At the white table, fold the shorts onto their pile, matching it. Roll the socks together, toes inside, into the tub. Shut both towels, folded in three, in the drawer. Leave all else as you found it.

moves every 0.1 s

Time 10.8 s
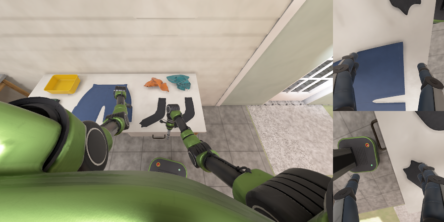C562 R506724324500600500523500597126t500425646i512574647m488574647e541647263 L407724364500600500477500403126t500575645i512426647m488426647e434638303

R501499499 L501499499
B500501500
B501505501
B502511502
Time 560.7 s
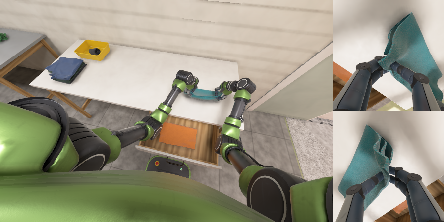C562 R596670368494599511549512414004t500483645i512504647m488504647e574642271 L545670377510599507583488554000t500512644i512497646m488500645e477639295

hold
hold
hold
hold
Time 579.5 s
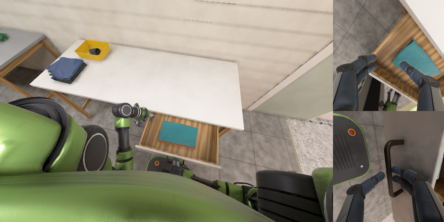C561 R514719258512583554519445581014t500484645i512515647m488515647e592647217 L464672319505600502591494540052t500535646i512466647m488466647e449652232

Rt500505500i500495500m500495500
Rt500505500i500495500m500495500
Rt500505500i500495500m500495500
Rt500505500i500495500m500495500
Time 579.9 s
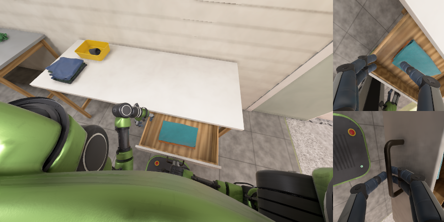C561 R514719258512583554519445581002t500490645i512510647m488509647e592647217 L464672319505600502591494540052t500535646i512466647m488466647e449652232

Rt500505500i500494500m500495500
Rt500503498i500496498m500496498
Rt500510494i500491495m500491495
Rt500516490i500486492m500486492
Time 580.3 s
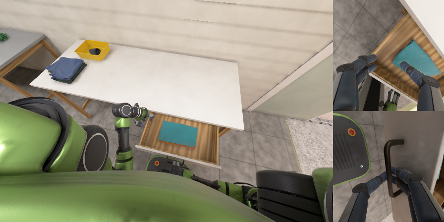C562 R514719258512583554519445581000t500494644i512506646m488506646e592647217 L464672319505600502591495540052t500535646i512466647m488466647e449652232

Rt500517490i500486492m500486492
Rm500486494
Ri500487494m500487494
hold
R499497499
R500497501
R500497503
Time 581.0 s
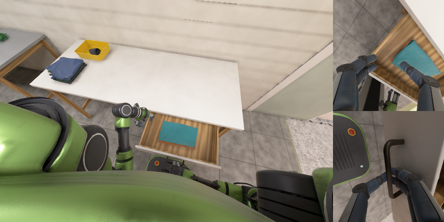C562 R514720258512583554519445581000t500495643i512504645m488504645e591647217 L464672319505600502591495540052t500535646i512466647m488466647e449652232

R501497505
R501497508501500500500
R502497511
R503497515502500499500
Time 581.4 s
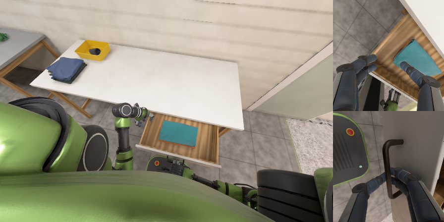C561 R515720260512583554519444581000t500495643i512502645m488502645e591647215 L464672319505600502591494540052t500535646i512466647m488466647e449652232

R504497518t500517491
R504498521502500499500
R505498523502500500500
R505497525503500500500
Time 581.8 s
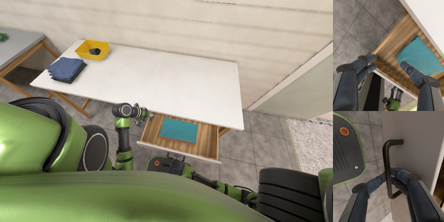C561 R517720267513582556518443580000t500495643i512502644m488502644e588647212 L464672319505600502591494540052t500535646i512466647m488466647e449652232

R506497527503500500500
R506497528503500499500
R506498529503500499500
R506498529
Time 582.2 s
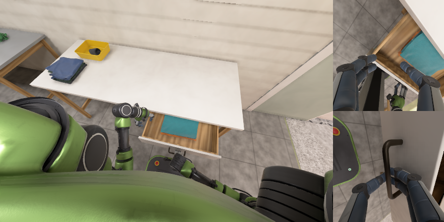C561 R519720276514580558518440578000t500495643i512502644m488502644e583648208 L464672319505600502591494540052t500535646i512466647m488466647e449652232

R506498529503500500500
R506497528503500500500
R505497528503500499500
R505497529503500499500
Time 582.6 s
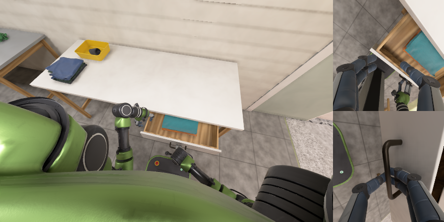C561 R521720284514578560518438576000t500495643i512501644m488501644e578650207 L464672319505600502591494540052t500535646i512466647m488466647e449652232

R506498529503500499500
R506498529
R506498529503500500500
R505498529503500499500
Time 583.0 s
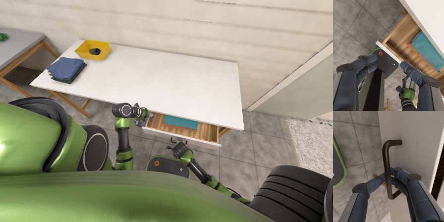C561 R523720294514577563517436575000t500495643i512501644m488501644e572651208 L464672319505600502591495540052t500535646i512466647m488466647e449652232

R505497529503500499500
R505497529503500499500
R506497529
R505498529503500500500
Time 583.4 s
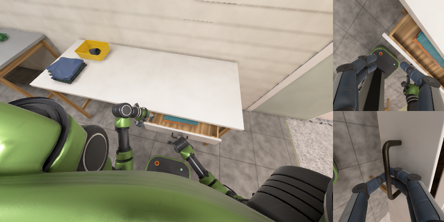C562 R525720304515574565517433573000t500495643i512501644m488501644e567652210 L464672319505600502591495540052t500535646i512466647m488466647e449652232

R505498529503500500500
R505498528
R505497526503500499500m500490495
R505497524
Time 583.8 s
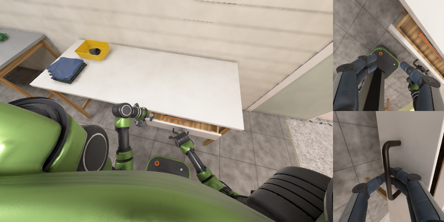C562 R528720315515572567516431570000t500495643i512501644m488501644e563654214 L464672319505600502591494540052t500535646i512466647m488466647e449652232

R504497522502501499500
R503498519502501500500
R502498517
R502498514502500500500
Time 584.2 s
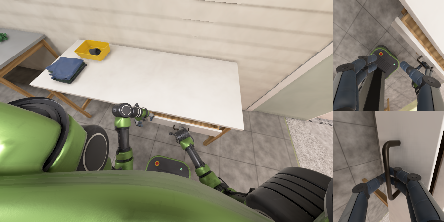C562 R529720321516571569516429569000t500495643i512501644m488501644e560654218 L464672319505600502591495540052t500535646i512466647m488466647e449652232

R502497512
R501497509i500490495
hold
R499498502
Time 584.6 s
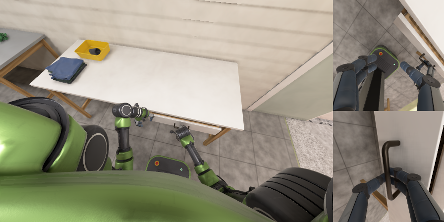C562 R530720325516570570516428568000t500495643i512501644m488501644e559654220 L464672319505600502591495540052t500535646i512466647m488466647e449652232

hold
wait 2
R499498500
R499498501
R499498502
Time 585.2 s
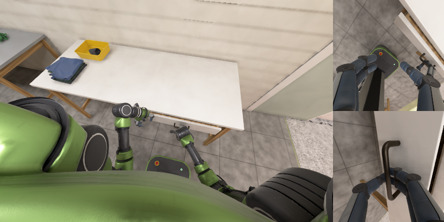C562 R530720325516570570516428568000t500495643i512501644m488501644e559655220 L464672319505600502591495540052t500535646i512466647m488466647e449652232

R499498503
R500498504
R500497504
R500497504
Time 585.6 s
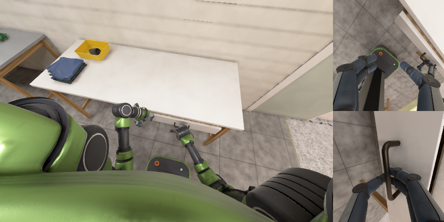C562 R531720327516570570516428568000t500495643i512501644m488501644e558655221 L464672319505600502591495540052t500535646i512466647m488466647e449652232

R500498504
R500498504
R499498504
R499498503
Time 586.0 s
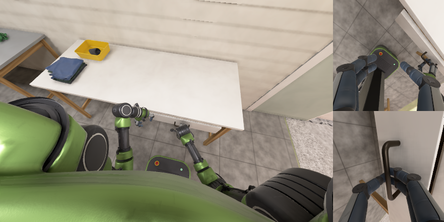C562 R531720328516570570516428568000t500495643i512501644m488501644e557655222 L464672319505600502591495540052t500535646i512466647m488466647e449652232

R499498503
R500498503
R500497503
R500497503
